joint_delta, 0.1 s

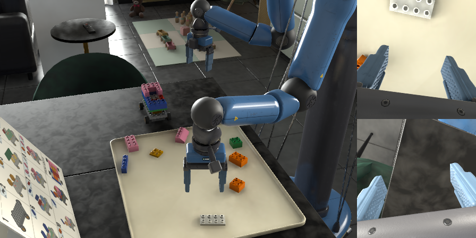R joints 29 -19 130 0 -111 -59, 283 -328 839, 1 -1 -100, -50 87 -1, 94. L joints 19 11 95 1 -106 -124, 478 352 817, 0 -1 -100, 97 -26 0, 78. Torso joints 673. Base. Camera 747 1131 1542, -21 -82 -53, -97 26 -1

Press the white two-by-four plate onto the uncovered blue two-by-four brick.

L556523458495521432500 B500500500
